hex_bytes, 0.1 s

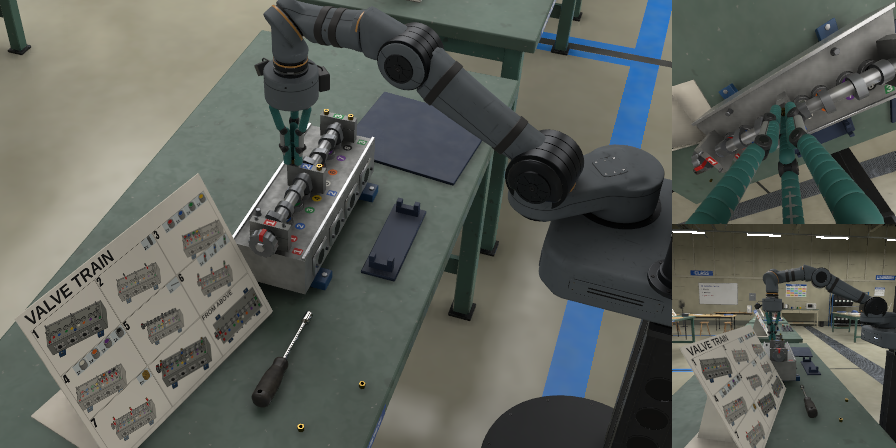R -76 1146 1507, 0 100 0, 13 0 99, 8. Base. Camera 1320, 0 66 75, 100 -1 0

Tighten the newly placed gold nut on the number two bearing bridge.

800800800800800800DA9800800800
